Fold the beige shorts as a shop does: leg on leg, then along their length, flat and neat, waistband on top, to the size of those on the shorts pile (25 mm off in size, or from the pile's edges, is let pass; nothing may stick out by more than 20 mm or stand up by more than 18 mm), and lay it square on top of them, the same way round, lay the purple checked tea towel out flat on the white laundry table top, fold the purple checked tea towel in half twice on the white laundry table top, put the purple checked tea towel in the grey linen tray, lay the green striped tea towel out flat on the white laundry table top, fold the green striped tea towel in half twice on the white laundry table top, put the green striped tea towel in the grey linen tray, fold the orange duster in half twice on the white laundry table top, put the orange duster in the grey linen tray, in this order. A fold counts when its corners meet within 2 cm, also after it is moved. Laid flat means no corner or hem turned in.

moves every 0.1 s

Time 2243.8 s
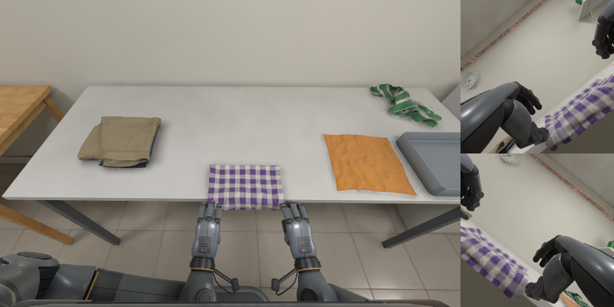C552 R543655310495560580496420559042t516517623i526576624m506577624r485577621e612596224 L490654311506559580496581441037t516480623i526426625m506426625r485426621e404608262 E500552

R501514491512500500500t500493500i501507500m500506500r499507500 L499514491511500500500t500507500i501493500m500493500r499494500
R501514494512500500500t500498500i500502500m500502500r500502500 L499514493512501500500t500502500i500499500m500499500r500499500
R500514497512500501500t500493500i501507500m500507500r499507500 L500514496512501499500t500507500i501494500m500493500r499493500
R500513499512500501500t500498500i500501500m500502500r500501500 L500513498512500499500t500502500i500499500m500499500r500498500
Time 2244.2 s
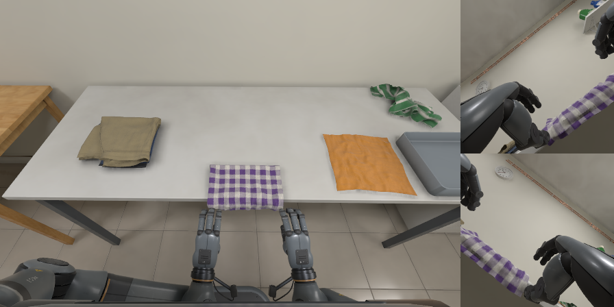C552 R543661307495541591497409541055t516511623i527583624m506583624r484583621e606603226 L489660308507541591496591459049t516486624i527421625m506420625r484420621e410613260 E500552

R501513501512500501500t500493500i501506500m500506500r499506500 L500513501513500499500t500507500i501493500m500493500r499493500
R500513503512500501500t500498500i500501500m500501500r500501500 L500514503513500499500t501501500i500498500m500499500r500499500e520512491
R500513505513500501500t500493500i501507500m500506500r499507500 L500515505512500499500t501506500i501493500m500493500r499494500e522513487
R500513507513500500500t500498500i500502500m500502500r500501500 L499515506512500499500t500502500i500498500m500498500r500498500e524512488
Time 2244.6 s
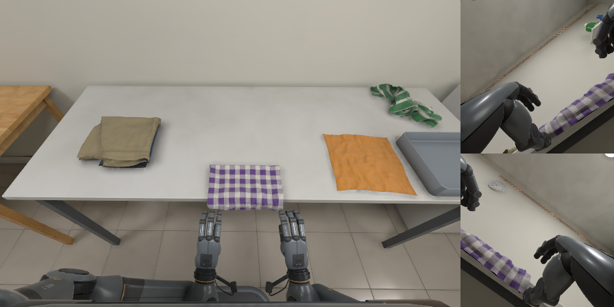C552 R543665309494524597498403524062t516507623i527586625m506586624r484587621e597611230 L489665309508524597498597476056t517490624i527417625m506417625r484417621e420618256 E500552

R500512508511500500500t501493500i501507500m500507500r499506500 L499513507511500499500t500507500i501493500m500493500r499493500
R500511508509500501500t501498500i500501500m500502500r500501500 L500512507509500500500t500502500i500499500m500498500r500498500
R501509507507501501500t500493500i501506500m500507500r499507500 L500509507507500500500t500507500i501494500m500493500r499493500
R500506505505501500500t500492500i501508500m500508500r499509500 L500506505504500500500t500511500i501490500m500490500r499490500
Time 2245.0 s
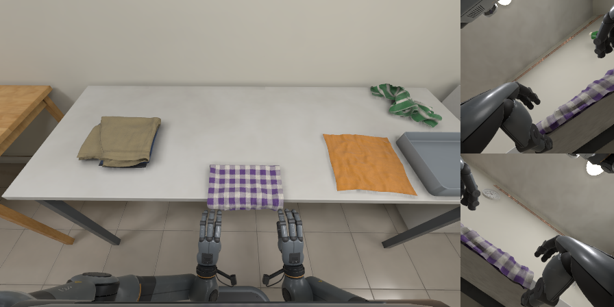C552 R543670312494509599499400509073t517502624i528591625m506592624r483591621e587617237 L489669313508509599499600491067t517495624i527412625m506411625r484411621e431621255 E500552

R500503502502500500500 L500503502502500500500t500511500i501489500m500490500r499490500
hold
R500500500
hold
hold
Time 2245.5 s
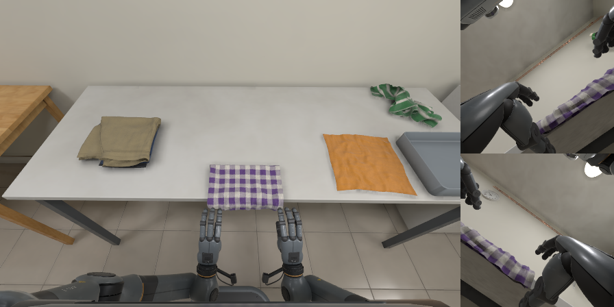C552 R543670313494507600499400507088t517495623i528599625m506599624r483599621e586618238 L489670313508507599499600493088t517506624i528401625m506401625r483401621e433622255 E500552

R500500502 L499501502
R500501504 L499501504
R500501506 L499500506
R500500508 L499500508
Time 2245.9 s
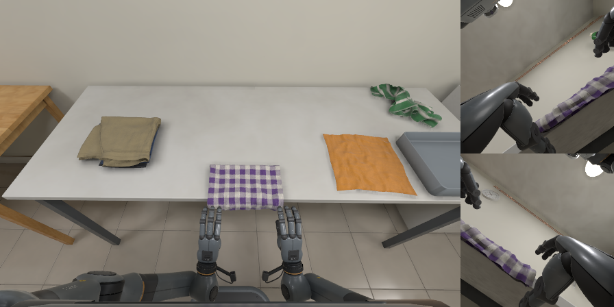C552 R543671315494508600499400508088t517495623i528599625m506599624r483599621e585618239 L489670315508507599499600493088t517506624i528401625m506401625r483401621e433622256 E500552

R500500509 L499500509
R499500509 L500500509
R499500508 L499500508
R500500508 L499500508
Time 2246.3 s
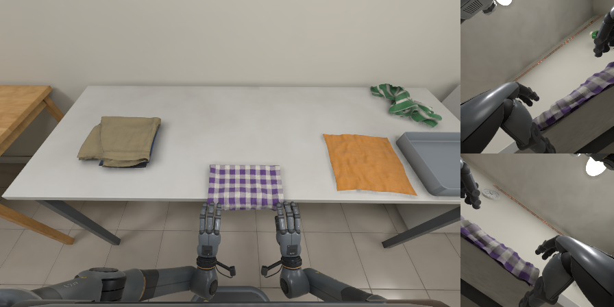C552 R543671318494508600499400508088t517495623i528599625m506599624r483599621e584619241 L488670319508507599499600493088t517506624i528401625m506401625r483401621e434621257 E500552

R500500509 L499500508
R500500509 L500500508
R500500509 L500500509
R500500508r500499500 L499500509
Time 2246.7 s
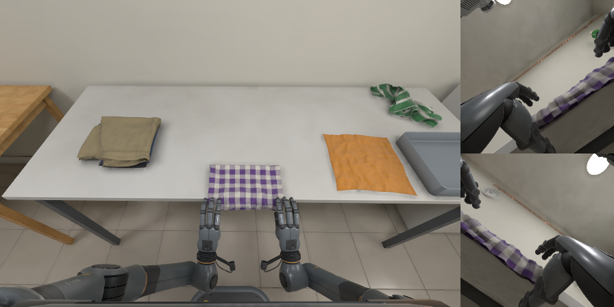C552 R543671322494508600499400508088t517495623i528599625m506599624r483599621e583619243 L488670323508507599499600493088t517506624i528401625m506401625r483401621e435621259 E500552

R500500508 L499500509i500501500
R499499510t500501500i500499500m500499500 L499499509t500499500
R499499511 L499499510t500496501i500501500m500501500
R500499510r500499500 L499499511t500499500i500501500r500501500
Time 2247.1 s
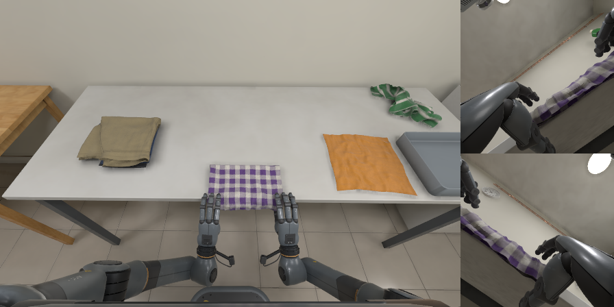C552 R543670327494508600499400507086t517495624i528598625m506598624r483599621e582619246 L488670327508507599499600493086t517504624i528402625m506402625r483401621e436621260 E500552

R500499508 L500498509t500497501i500501500
R499498507t500503500i500497500m500497500r500498500 L500498507t500500499i500501500m500502500
R499498504t500504501m500498501r500497500 L500498504t500499500m500501500r500503500
R500498501t500502500m500498500r500499500 L500498501t500495501i500503501m500502500r500505500
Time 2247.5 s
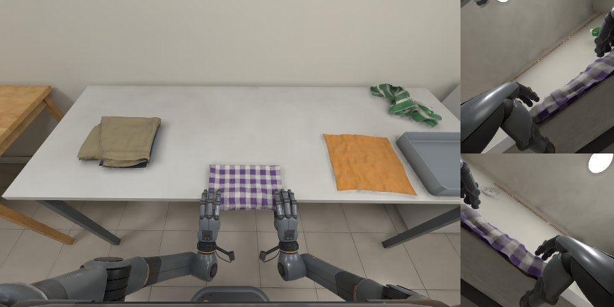C552 R542670329494508600499400508081t517498624i528595625m506596625r483596621e582619248 L488669330508507599499600493083t517503624i528403625m506403625r483403621e436620262 E500552

R501497499r500495500 L500497499t500498500i500504500m500504500r500504500
R500497498t500504501i500497501m500498500r501494500 L500497498t500497500i499506500m500505500r500504500
R500497498t500501500i500497500m500498500r500499500 L500496498t500495499i499507499m500505500r500504500
R500496498t500506500i499493500m500493500r500496500 L500496498t500497499i500503499m500505500r500504500
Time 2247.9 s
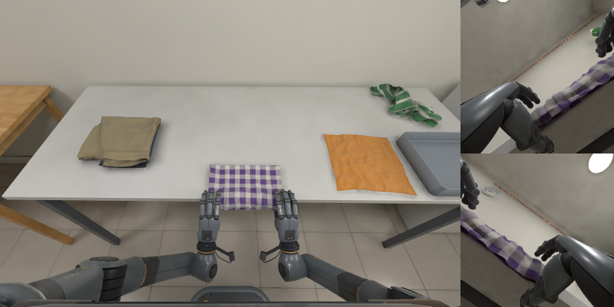C552 R543668329494508600499400508076t517500624i528592625m506594625r483592621e583619247 L488668329508507599499600493071t517497624i527411625m506408625r483409621e434620262 E500552

R500497496t500508499i499492500m500495500r500496500 L500497497t500493500i500503500m500505500r500505500
R500498494t500509499i500495500m500493500r501493500 L500497495t500496500i500505500m500505500r500505500
R500497493t500508500i500496500m500495500 L500497493t500496500m500505500r500505500
R500496492t500504500i500496500m500493500r500495500 L500497492t500495500i500504500m500505500r500505500
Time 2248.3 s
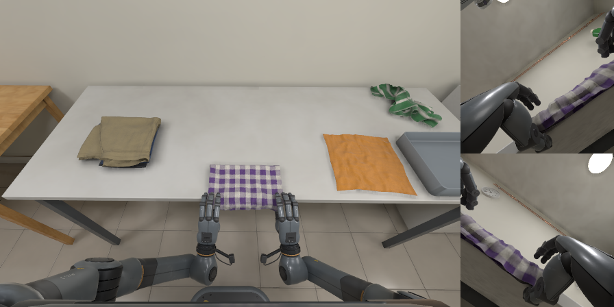C552 R543667326494508600499400508059t517510624i527585625m506586625r484586621e585618245 L488666327508508599499600493061t517492624i527416625m506414625r484414621e431620262 E500552

R500495494t500504500i500496500r500495500 L500495494t500497500i500505500m500505500r500505500
R500495497i500496500m500495500r500495500 L499494497t500497500i500505500m500505500r500505500
R500495499t500503500i500496500m500495500r500495500 L500495499t500497500i500505500m500505500r500505500
R500496499t499500500i500499500m500499500r500495500 L500497499t500497500i500503500m500504500
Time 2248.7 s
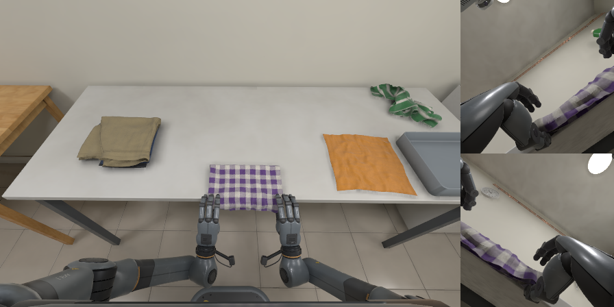C552 R543665325494508600499400508050t517513624i527580625m506580625r484580621e588617243 L488664325508508599499600492051t517488624i526421625m506420625r484420621e429619261 E500552

Rt500505500i500497500m500499500r500495500 L500498500t500496500
Rt500501500m500498500r500499500 L500499500t499500500m500501500r500502500
Rt500503500m500498500r500496500 Lt500496500i500503500m500502500r501506500
Rt500508499i500494499m500496499r500496500 Lt500498500i500501500m500501500r500501500
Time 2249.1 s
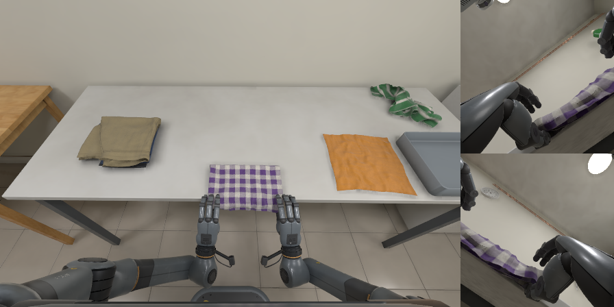C552 R543665325494508600499400508046t517516624i526578625m506579625r485576621e588617243 L488664325508507599499600493047t517486624i526423625m506423625r485425621e428619262 E500552

Rt500501500i500499500m500499500r500501500 Lt500497500i500502500m500501500r500503500
Rt500499500 Lt500499500i500499500m500499500r500497500
hold
hold
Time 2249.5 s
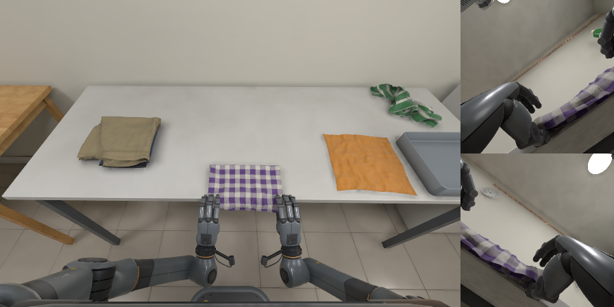C552 R543665325494508600499400508045t517516623i526577625m506578625r485578621e588617243 L488664325508507599499600493045t517484624i526422625m506422625r485423621e428619262 E500552

hold
R500499500 L500499500
R500498500 L500498500500500499500
R500497500501500500500 L500497500
R500496500 L500496500
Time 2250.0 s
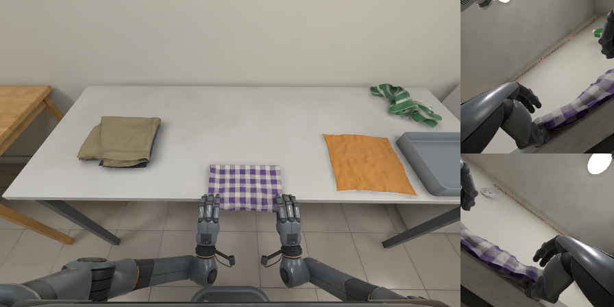C552 R543664325494507600499400507045t517516623i526577625m506578625r485578621e588617243 L488663325508507599500600493046t517484624i526422625m506422625r485422621e428619262 E500552

R500495500 L500496500501500500500
R500496500 L500496500
R500497500500500501500 L500497499
L500498499
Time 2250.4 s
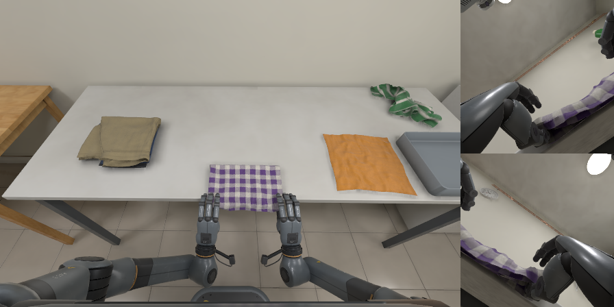C552 R543662325494507600499400507045t517516623i526577625m506578625r485578621e590616243 L488662325508507599500600493046t517484624i526422625m506422625r485422621e427619262 E500552

hold
hold
L500500501
R500500501
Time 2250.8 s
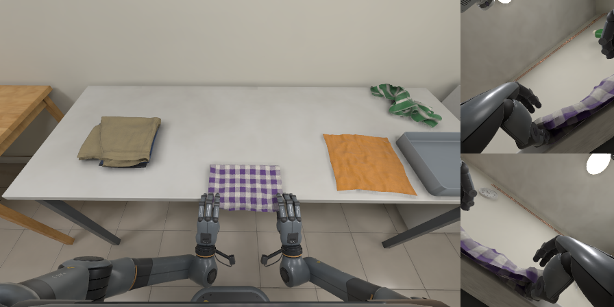C552 R543662325494507600500400507045t517516623i526577625m506578625r485578621e590616242 L488661325508507599500600493046t517484624i526422625m506422625r485422621e426619262 E500552

L500500502
R500499502 L500500502
L500500502
R500500502 L500500502
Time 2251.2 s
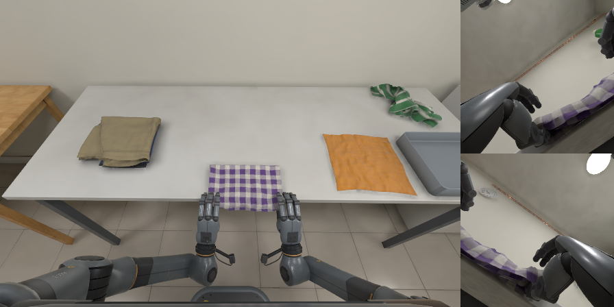C552 R543662325494507600500400507045t517516623i526577625m506578625r485578621e590616243 L488661326508507599500600493046t517484624i526422625m506422625r485422621e427619262 E500552

L500500503
R500500502 L500500503
R500500502 L500500502
R500500502t500499500 L500500502
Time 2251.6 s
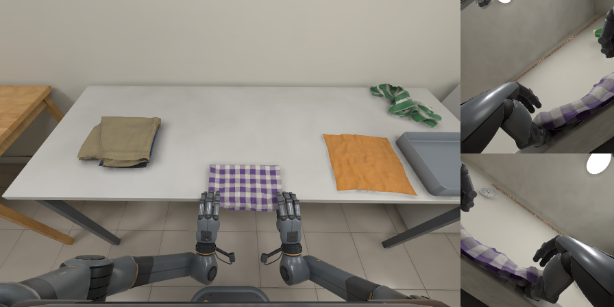C552 R543662326494507600500400507045t517516623i526577625m506578625r485578621e590616243 L488661327508507599500600493046t517484624i526422625m506422625r485422621e427618263 E500552

R500500503 L500500503
L500500504
R500500502
L500500503
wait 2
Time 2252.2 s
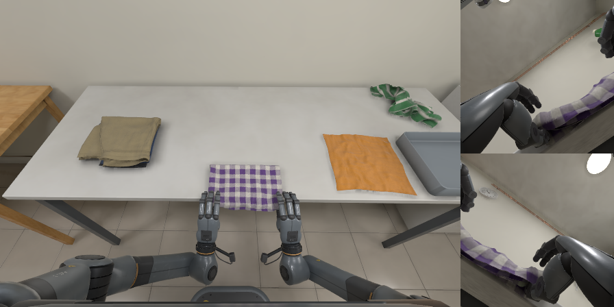C552 R543662326494507600500400507045t517516623i526577625m506578625r485578621e590616244 L488661328508507599500600493046t517484624i526422625m506422625r485422621e427618263 E500552

R500502502 L500501503t500500499
R500503502 L500503503
R500504502t500499501 L500504503
R500504502 L500504503
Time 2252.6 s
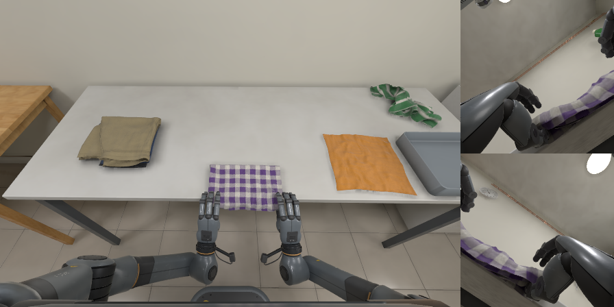C552 R543663326494507600500400507045t517516623i526577625m506578625r485578621e589616244 L488662328508507599500600493044t517483623i526422625m506422625r485422621e428619263 E500552

R500504503 L500503502
R500504503 L499504502t501502501
R500503503 L499504502
R500503503 L500504502
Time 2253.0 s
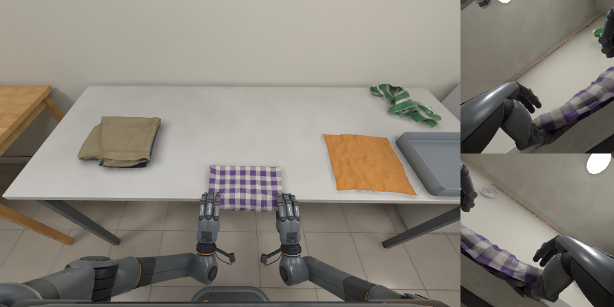C552 R543665326494507600500400507045t517516624i526577625m506578625r485578621e588617244 L488664328508507599500600493045t517484623i526422625m506422625r485422621e429619263 E500552

Rt500499500 Lt500502501
hold
Rt500499499
hold
Rt500497499i500502500m500502500r500502500 L499501503t500503500i500498500m500499500r500498500
R500502501 L499502501
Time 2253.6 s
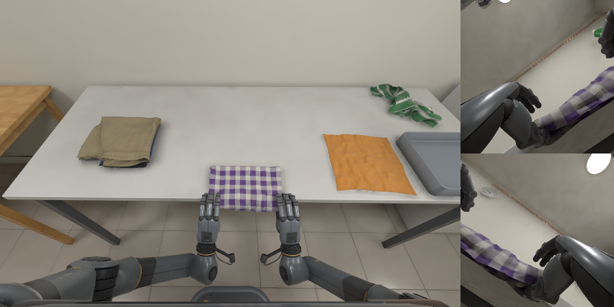C552 R543665326494507600500400507047t517514623i526578625m506579625r485579621e587617245 L488665328508507599500600493047t517485624i526422625m506422625r485421621e430619262 E500552

R500503499t500496500i500503500m500503500r500503500 L499503500t500505500i500498500m500498500r500497500
R499504498t500496500i500504500m500503500r500503500 L500504498t500506500i500497500m500496500r500497500
R500505498t500498501i500503500 L500505497m500497500
R500505498t500496501i501505500m500505500r500505500 L500505498t500505500i501494500m500494500r500495500
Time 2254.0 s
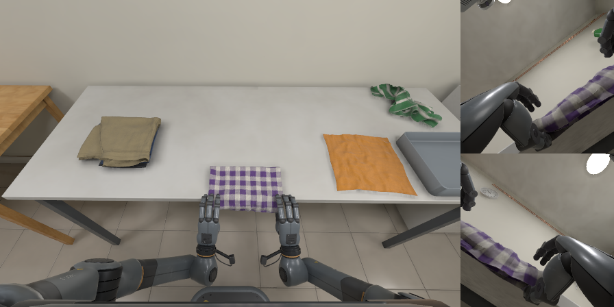C552 R543667325494507600500400507055t517510623i527582625m506582625r484582621e586618244 L488666327508506599500600493056t517491624i527419625m506418625r484418621e431620261 E500552

R500504499500501499500t500499501i500502500m500503500r500503500 L500504499t500501500i500497500m500497500r500497500
R500503500t500494500i501506500m500507500r499507500 L500503500t500504500i501493500m500493500r499493500
R500503501500500500500t500498500i500503500m500503500r500503500 L500503500t500502500i500497500m500497500r500496500
R500503500t500493500i501508500m500507500r499507500 L500503500t500506500i501493500m500493500r499492500
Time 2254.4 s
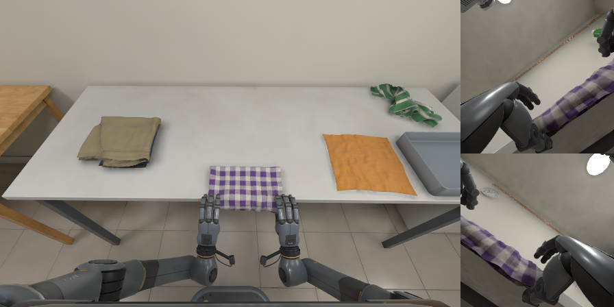C552 R543669325495507600499400507064t517506624i527587625m506587625r484588621e584618245 L488668326508506599500600494065t517494624i527413625m506412625r484412621e433620261 E500552

R500502500t500497500i500503500m500503500r500503500 L500502500t500503500i500497500m500497500r500497500
R500502500t500492500i501508500m500508500r499508500 L499502500t500508500i501492500m500492500r499493500
Rt500496500i500503500m500504500r500504500 Lt500504500i500497500m500497500r500497500
R500501502t500494500i501505500m500506500r499505500 L500501502t500505500i500495500m500495500r500495500
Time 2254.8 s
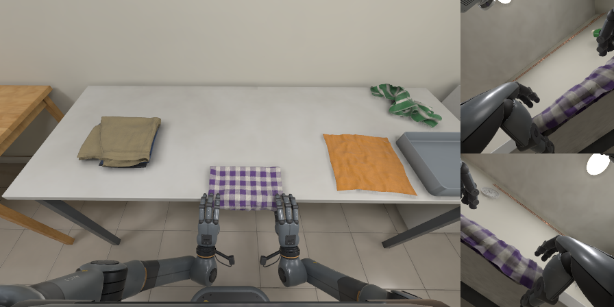C552 R543669325494507600499400507078t516499624i528594625m506594625r483594621e583619245 L488669327508506599500600494079t517501624i528406625m506406625r483406621e434621261 E500552

R500501504i500503500r500503500 L501500504t500503500m500497500
R500500507 L501500507
R500500509 L500501510
R500500511 L499501512
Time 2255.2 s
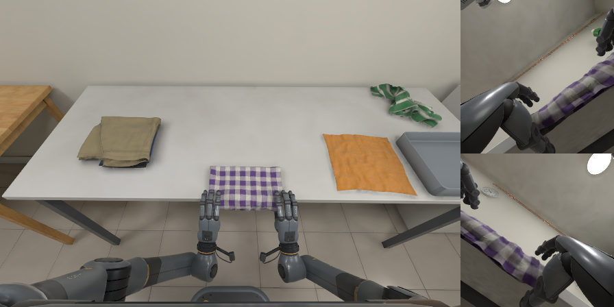C552 R543669329495507600499400507084t516496624i528597625m506597625r483597621e582619247 L488669330508506599500600494084t517504624i528404625m506403625r483404621e436620262 E500552

R500500512 L500500512i500499500m500499500r500499500
R500500510 L500500509
R500500507t500501500i500499500m500498500r500499500 L500500507t500499500i500502500m500502500r500502500
R500499504i500500499m500499500r500498500 L500498504i500501500m500500499
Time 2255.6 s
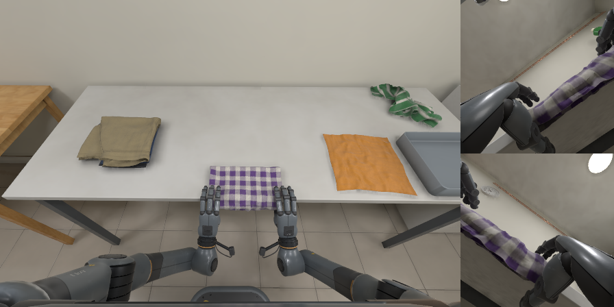C552 R543669333494507600499400507083t516497624i528596625m506596625r483597621e581619250 L488669334508506599500600494083t517503624i528404625m506403625r483404621e438620263 E500552

R500498501t501505501i500497500m500498500r500495500 L500497501t500494501i500503501m500502500r500505500
R500496499t500503500i500497500m500496500r500497500 L500496499t500497500i500503500m500504500r500503500
R500494498t500505499i499495500m500495500r500496500 L500495499t500495499m500505500r500504500
R500495499t500501499i500496500m500495500r500496500 L500495499t500499499m500505500r500504500
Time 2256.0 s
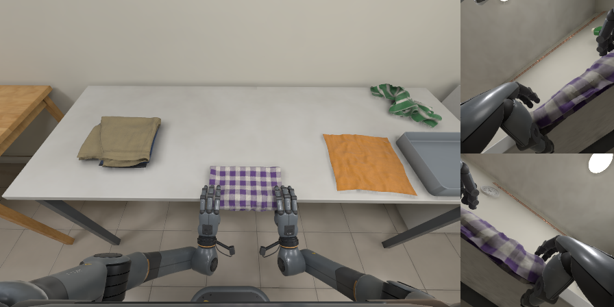C552 R543668332495507600499400507074t517502624i528592625m506592625r483592621e583619249 L488667334508507599500600493074t517498624i528408625m506408625r483408621e436620264 E500552

R500496499t500502499i500496500m500495500 L500496498t500498499i500502499m500505500r500504500
R500497496t500504500i500495500m500495500r500496500 L500497496t500496500i500503500m500505500r500504500
R500499494t500504500i500498500m500499500r500495500 L500499494t500495500i500504500m500505500r500504500
R500500491t500509500i500496500m500498499r501494500 L499499492t500495500i500505500
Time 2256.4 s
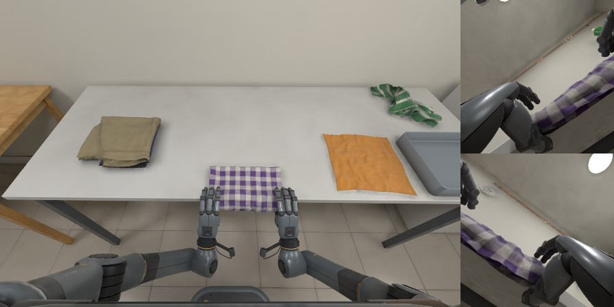C552 R543667331495507600499400507066t517505624i527588625m506588625r484587621e584618248 L488666332508507599500600493066t517495624i527411625m506413625r484413621e433619263 E500552

R500499490t500504500i500497500m500496500r500497500 L500499490t500495500m500503500r500503500
R500499490i500498500m500498500r500496500 L500499490i500504500
R500499491t500506500i500495500m500496500r500495500 L500499491500499500500t500496500i500501500m500502500r500505500
R500498492t500504500m500496500r500497500 L500498491t500491500i500504500m500503500r500505500
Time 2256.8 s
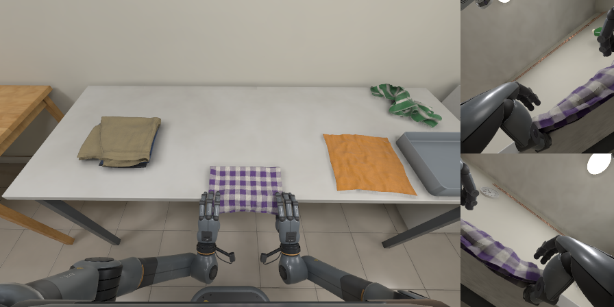C552 R543666326495507600500400507056t517511624i527584625m506584624r484581621e586618245 L488665328507507600500600493058t517490624i527415625m506416625r484417621e431620262 E500552

R500497493t500504500i500495500m500495500r500496500 L500497492t500490500i500505500m500504500r500505500
R500495494t500503500i500495500m500495500 L500496494t501486499i499508500m500506499r500504500
R500495495i500498500m500499500r500496500 L500495495t500499500i500503500m500504500r500503500
R500496497t500508500i500496500m500499500r500496500 L500496496t500501500m500501500r500505500
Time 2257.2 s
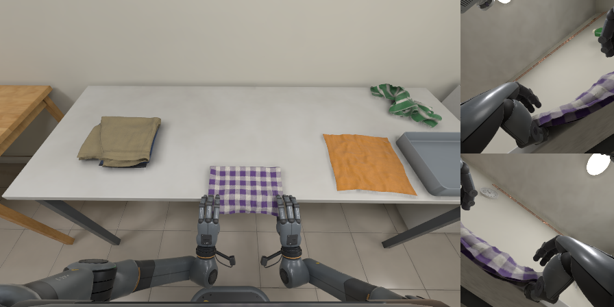C552 R543664324495507600499400507048t517515624i526579625m506580624r485578621e588617243 L488664325507507600500600493042t517480623i526421625m506421624r485422621e429619261 E500552

R500498498t500502500i500498500m500497500r500499500 L500497498t499505501i500502500m500502501r500501500
Rt500504500i500496500m500497500r500496500 Lm500502500
Rt500499500i500499500m500498500r500501500 Lt500501500
Rt500499500 L500500500
Ri500501500
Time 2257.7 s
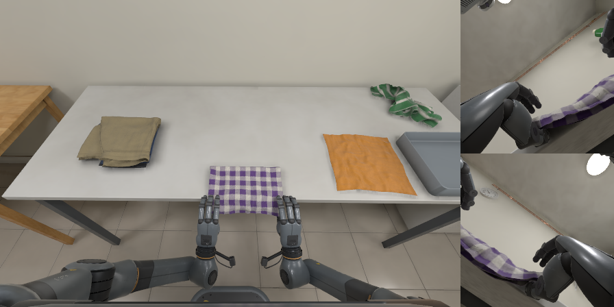C552 R543664324495507600499400507043t517517624i526576625m506577624r485577621e589617243 L488663325507507600500600493044t517483624i526423625m506423624r485423621e428619261 E500552

Rt500501500i500499500m500498500r500499500 Lr500502500
Rt500504500i500497500m500499500r501494500 Lt500495500i500503500m500501500r501506500
Rt500502500m500498500r500497500 L500501500t500498500m500502500r500503500
R500501499t500502500r500495499 L500502499t500498500i500502500m500501500r500505500
R500502499t500507499i500496499m500497500r500496499 L500502499500501501500t500493499i500504500m500503500r500504500
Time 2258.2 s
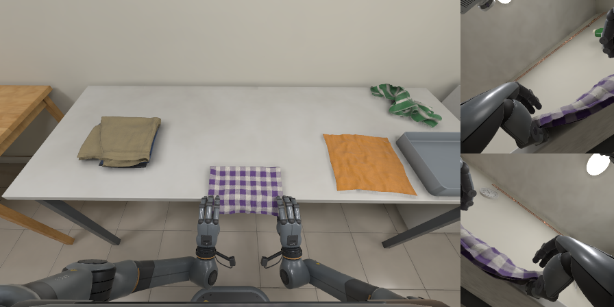C552 R543664324495507600499400507039t517519624i526574625m506576624r485573621e588617243 L488663325507507600500600493039t517481624i526426625m506424624r485427621e428619261 E500552

Rt500504500i500496500m500496500r500497500 L500502499t500496500i500505500m500504500r500503500
R499501500t500504500i500495500m500495500r500496500 L500502500t500496500i499505500m500505500r500504500
R500502500t500503500i500496500m500495500 L501502500t500497500i500505500m500505500
Rt500504500i500495500m500495500r500495500 L500502500t500497500i499505500m500505500r500505500
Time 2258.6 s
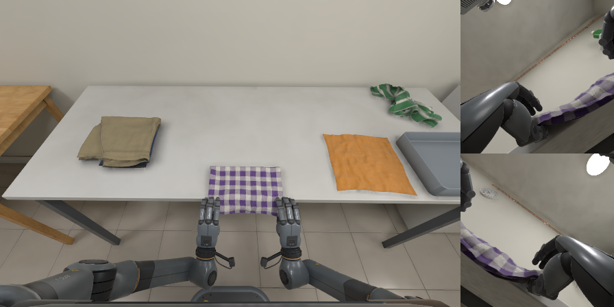C552 R543665323495507600500400507028t517524623i525569625m506570624r486568621e588617243 L488665324508507599499600493029t517476623i526431625m506429624r486432621e429620261 E500552

R500502500i500495500m500495500 L500502499t500496500i500505500m500505500
R500502500500499500500t500504500i500496500m500495500r500495500 Li499506500m500505500r501506500
R500501499t500503500i500495500m500495500r500496500 L500501499t500496500m500505500
R500501499t500504500i500495500m500495500r500495500 L500502500t500496500i499506500m500505500r501506500
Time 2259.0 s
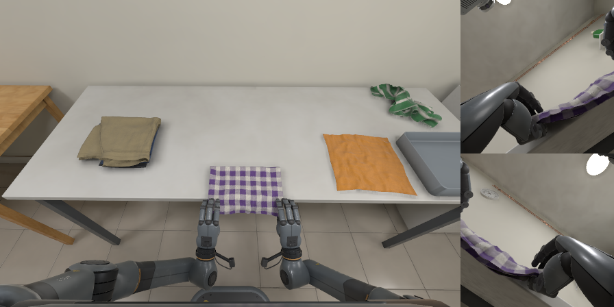C552 R543666323494507600499400507020t517528623i525564625m506565624r486564621e587617243 L488665324508507599499600493021t517473623i525437625m506434624r486437621e430620260 E500552

R500502500t500504500i500495500m500495500r500496500 L500502500t500496500m500505500
R500502500t500504500i500495500m500495500r500495500 Lt500496500i499506500m500505500r500505500
Rt500504500i500495500m500495500r500495500 L500501500t500496500i499506500m500505500r501506499
R500501500t500504500i500495500m500495500r500495500 Lt500496500i499506500m500505500r501506499
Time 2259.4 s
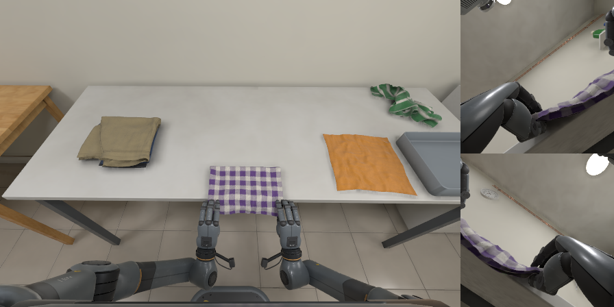C552 R543666323494507600499400507009t517532624i524558625m506559625r486558621e587617243 L488666324508507599499600493010t517468624i524443625m506440625r486442621e430620260 E500552

Rt500504500i499495500m500495500r500495500 L500501499t500496500i499507499m500505500r501506500
Rt500504500i499494500m500495500r500495500 Lt500495500i499507499m500505500r500505500
Rt500505500i499494499m500494500r500495500 Lt500495500m500505500r500505500
Rt500506499i499493498m500494499r500495500 Lt500494500m500506500
